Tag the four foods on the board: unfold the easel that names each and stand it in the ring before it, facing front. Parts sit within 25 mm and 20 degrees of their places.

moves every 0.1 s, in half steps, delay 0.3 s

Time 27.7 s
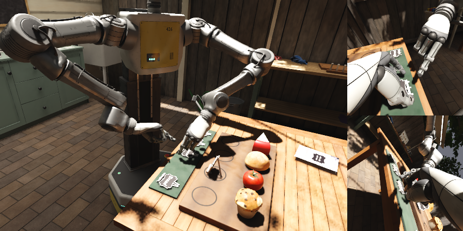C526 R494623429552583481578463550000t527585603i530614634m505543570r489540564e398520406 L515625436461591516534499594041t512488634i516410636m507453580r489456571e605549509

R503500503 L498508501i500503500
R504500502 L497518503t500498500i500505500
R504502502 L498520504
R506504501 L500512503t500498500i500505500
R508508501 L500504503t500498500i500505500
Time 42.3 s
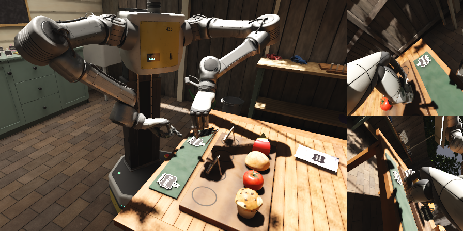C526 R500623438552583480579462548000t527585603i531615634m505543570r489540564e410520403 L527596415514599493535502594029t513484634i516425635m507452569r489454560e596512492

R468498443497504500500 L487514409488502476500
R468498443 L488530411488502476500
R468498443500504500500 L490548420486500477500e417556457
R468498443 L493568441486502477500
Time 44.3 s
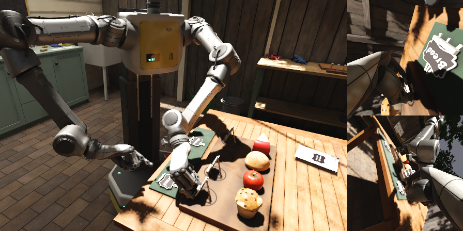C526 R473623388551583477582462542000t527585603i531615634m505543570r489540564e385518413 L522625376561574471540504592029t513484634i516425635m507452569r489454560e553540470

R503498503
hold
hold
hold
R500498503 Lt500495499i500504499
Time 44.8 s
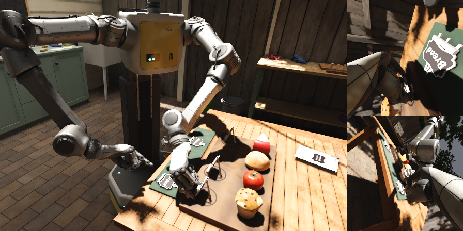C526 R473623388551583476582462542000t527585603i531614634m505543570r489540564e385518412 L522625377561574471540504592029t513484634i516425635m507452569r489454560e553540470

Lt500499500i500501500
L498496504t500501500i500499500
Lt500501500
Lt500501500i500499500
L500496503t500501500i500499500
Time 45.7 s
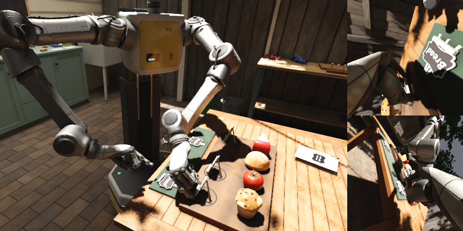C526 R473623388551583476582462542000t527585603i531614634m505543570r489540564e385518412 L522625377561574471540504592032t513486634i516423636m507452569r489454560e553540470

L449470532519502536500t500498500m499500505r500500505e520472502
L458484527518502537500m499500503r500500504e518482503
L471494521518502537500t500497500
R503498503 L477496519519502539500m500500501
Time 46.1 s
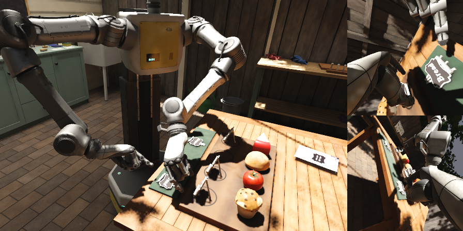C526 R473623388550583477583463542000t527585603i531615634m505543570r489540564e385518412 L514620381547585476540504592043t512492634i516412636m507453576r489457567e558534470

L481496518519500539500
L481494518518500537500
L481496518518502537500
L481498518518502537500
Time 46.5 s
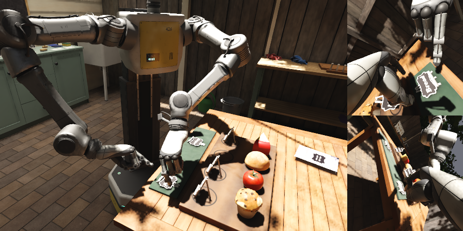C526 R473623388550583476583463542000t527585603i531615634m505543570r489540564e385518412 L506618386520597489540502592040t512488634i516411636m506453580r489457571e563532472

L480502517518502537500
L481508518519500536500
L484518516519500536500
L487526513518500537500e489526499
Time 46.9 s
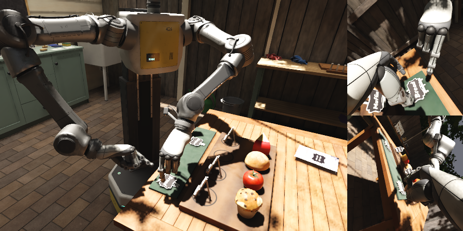C526 R473623388550583476583463542000t527585603i531614634m505543570r489540564e385518412 L500618390494600502541501591040t512488634i516411636m506453580r489457571e567532473

L491524510513500531500e497554505
L493520511511502522500e500562513
L498508507506502511500
L498502507
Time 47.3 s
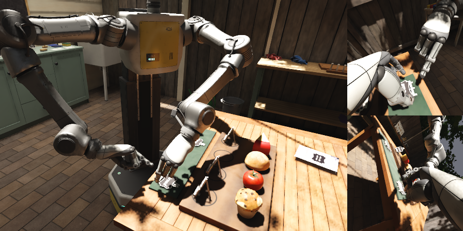C526 R473623388550583476583463542000t527585603i531614634m505543570r489540564e385518412 L496623392469594515541500591040t512488634i516411636m506453580r489457571e566532473

L498498504500500500500
hold
hold
R501498502 L501510504t500501500i500502500
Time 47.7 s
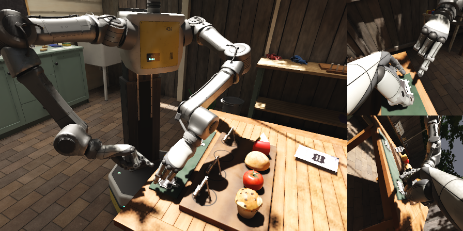C526 R473623388550583476583463542000t527585603i531614634m505543570r489540564e385518412 L495624393462591518542499591040t512488634i516411636m506453580r489457571e567540475

R504500502 L498520504t500497500i500505500
R506504501 L498520504
R507506499 L500510503500498500500i500505500
R509506498 L501504504t500498500i500505500
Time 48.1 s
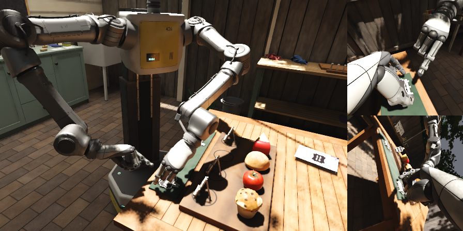C526 R473623388550583476583463542000t527585603i531614634m505543570r489540564e385518412 L495626393462591519542499591040t512488634i516412636m506453580r489457571e567541475

R510508500 L501500504500500500500i500505500
R514514498 Lt500498500i500506500
R516518497 Lt500497500i500506500
R519518497 Lt501496500i500506500
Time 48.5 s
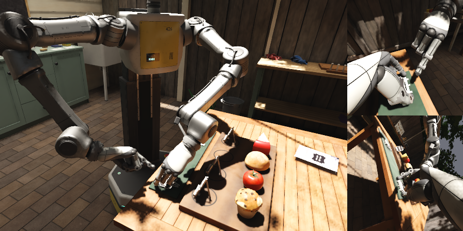C526 R474625388550583477583463542000t527585603i531614634m505543570r489540564e387519411 L495628393462591519541499591034t513486634i516418636m507453580r489457571e565543475

R519518497 Li500506500
R514514498 Lt500497500i500504499
R508508501 Lt501492499i501508498m500499498r500499498
R503502500 Lt501490499i501509498m500500496r500500497
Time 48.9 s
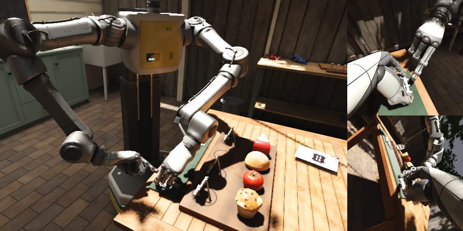C526 R478629387550583477582463542000t527585603i531615634m505543570r489540564e390523410 L495628393462591519542499591030t513485634i516423636m507454580r489457571e565544475

Lt501490499i501509498r500500497
Lt501490499m500500497r500500497
Lt501490499m500500497r500500497
Lt501490499m500500497r500500497
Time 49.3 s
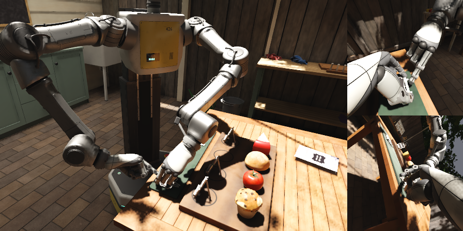C526 R479631386550583477583463542000t527585603i531614634m505543570r489540564e392525409 L495628393462591519542499591029t513484634i517425635m507453577r489456569e565544475

R501502504 Lt501490499m500500497r500499497
R502508506 L498498504t501490499m500500497r500499497
R502510506 L498494504
R503506503 L498490504t501490499m500500497r500499497
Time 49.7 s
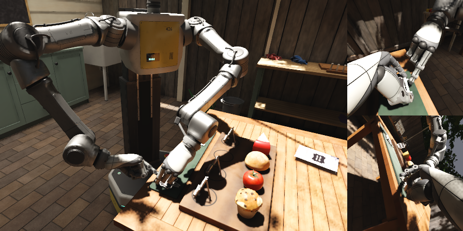C526 R479631386550583476583463542000t527585603i531615634m505543570r489540564e392525409 L495628393462591519542498591029t513484634i517425635m507453573r489456566e565544475

R501502502 L501482504
L501476504
R503498503 L501472504t501490499m500498499r500499499
R506498501 L500472503
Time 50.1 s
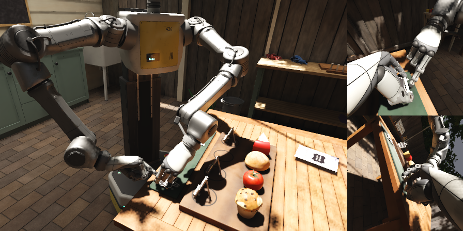C526 R480633386550583476583463542000t527585603i531615634m505543570r489540564e392527409 L495628393462591519542499591029t513484634i516425635m507453569r489455561e566543475

R509498498 L500474503
R510496497 L500472503
R513496497 L501472504e502482496
R515496496 L499474506
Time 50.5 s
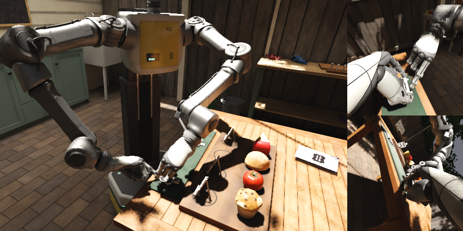C526 R480633386550583477583463542000t527585603i531614634m505543570r489540564e392527409 L495623393462591519542499591030t513484634i516425635m507451568r489454560e567539475

R509492498 L499478506
R503484500e507490496 L501476504
R494480505i500504498e502482499 L509474511498500494500
R488476507i500504497e490484503 L522466521493500485500
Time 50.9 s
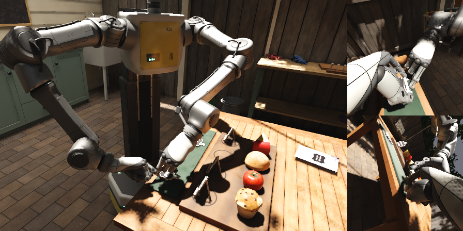C526 R483633385550583477582463542000t527585603i531615634m505543570r489540564e394527408 L495618393462591519542499591030t513484634i516425635m507451568r489454560e568535474

R479468509e481476508 L543446537489500478500
R472462510i501504498 L559428552487498472500e564414533
R476466509 L570420562484498469500e582444549
R486482509 L576434567484498469500e579460554
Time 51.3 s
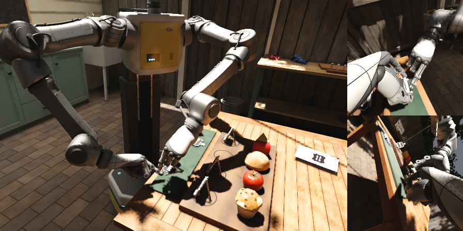C526 R481629385550584476583463542000t527585603i530615634m505543570r489540564e393524408 L499613395468594516541499591030t513484634i516425635m507451568r489454560e570526474

R497488503 L578448563484500469500
L577472561486500470500
L575490560487500469500
L577500561486498467500
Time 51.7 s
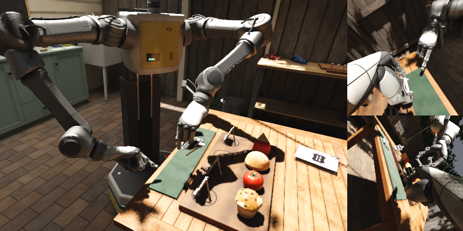C526 R477624387550584476583463542000t527585603i531615634m505543570r489540564e388519411 L514598406489599504540501592030t513484634i516425635m507451568r489454560e586512483

L578506563485498466500e545502545
L578514563486498467500e541506544
L575532560486500467500e535524539
L569550555486500467500e530544533
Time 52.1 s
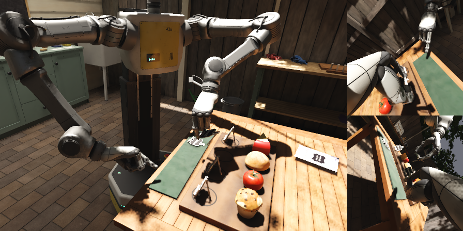C526 R477624386550583477583463542000t527585603i531615634m505543570r489540564e388519411 L530596418511599493539502592030t513484634i516425635m507451568r489454560e598510494

Re503502497 L553570542485498466500e513566513
L534580529485498466500e494578492
L511582517486498467500e478582477
L499576508484498469500e467582470
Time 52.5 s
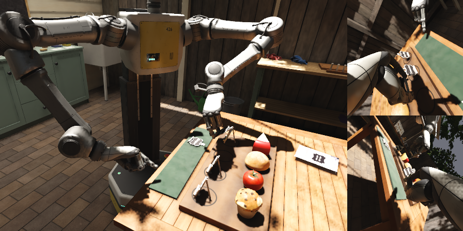C526 R477623386550583476583463542000t527585603i531615634m505543570r489540564e388519411 L546603429533593482539503592030t513484634i516425635m507451568r489454560e606515503

L494562505486498470500e463570468
L494550505487500475500e465558474
L497532505493500485500
L500520503
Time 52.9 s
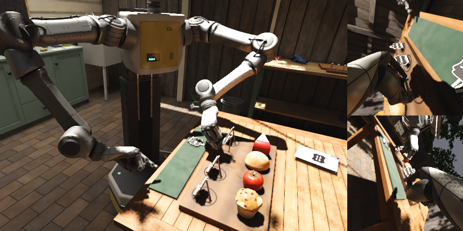C526 R477623386550583476583463542000t527585603i531615634m505543570r489540564e388519411 L549617431551582475539504592030t513484634i516425635m507451568r489454560e603531500

L501510502499500498500
L501506502
hold
hold
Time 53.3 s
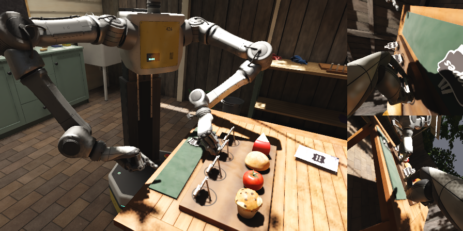C526 R477623386550583476583463542000t527585603i531615634m505543570r489540564e388519411 L549625431560574470539505592030t513484634i516425635m507451568r489454560e598540497

hold
L500498503t500495500i500504500
L498498504t500501500i500501500
Li500499500
Lt500501500
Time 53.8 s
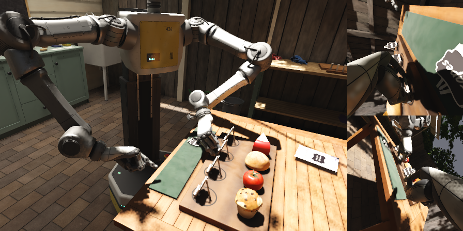C526 R477624386550583476583463542000t527585603i531615634m505543570r489540564e388519411 L549625431560574470539505592030t513484634i516425635m507451568r489454560e598541497

Li500499500
L498496504t500501500i500499500
L491488510t499504500i500495500m500500501r500500501
L478472518t499507500i500488500m500501505r500502505
L460450530t499505500i500489500m500502508r500501506e490482485
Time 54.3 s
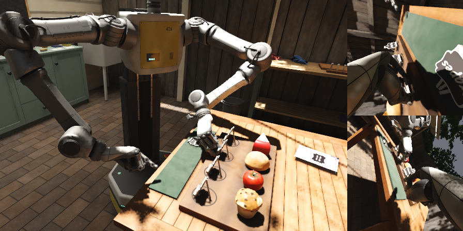C526 R477624386550583476583463542000t527585603i531615634m505543570r489540564e388519411 L548625431560574470539505592032t513486634i516424636m507451568r489454560e597541497

L446428542t500501500m500502508r500501506e486470477
L447418546m500500506r500501506e486464477
L455416543t500497500i500499500m500500504e489462481
L467428538r500501503
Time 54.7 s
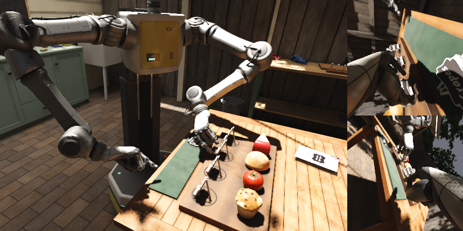C526 R477624386550583476583463542000t527585603i531615634m505543570r489540564e388519411 L544620434560574470539505592043t512491634i516413636m507453573r489455564e597539495

L476446533t500498500
L485470523m500500501
L490486513
L496496508
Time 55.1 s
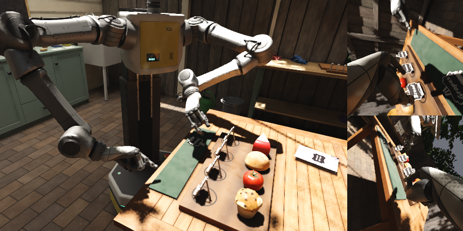C526 R477623386550583476583463542000t527585603i531615634m505543570r489540564e388519411 L535606442560574470540506592042t512490634i516411636m507453579r489456570e595532492

L499498506
hold
hold
hold
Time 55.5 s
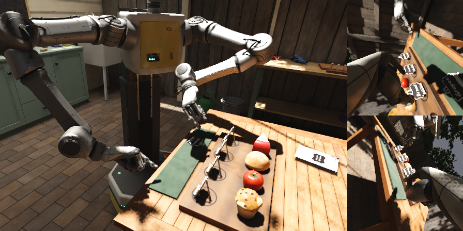C526 R477624386550583476583463542000t527585603i531615634m505543570r489540564e388519411 L532600446560574470540505592041t512489634i516411636m507453580r489457571e594531491

hold
hold
hold
hold
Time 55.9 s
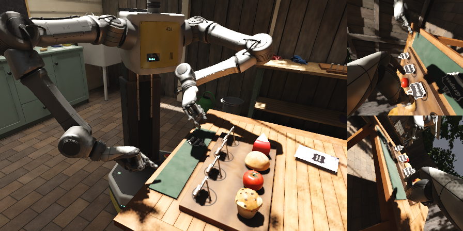C526 R477623386550583476583463542000t527585603i531615634m505543570r489540564e388519411 L532600446560574470539505592041t512489634i516411636m507453580r489457571e594532491

hold
hold
hold
hold
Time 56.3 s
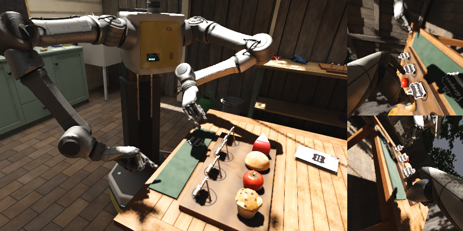C526 R477624386550583476583463542000t527585603i531615634m505543570r489540564e388519411 L532600446560574470539505592041t512489634i516411636m507453580r489457571e594532491

done
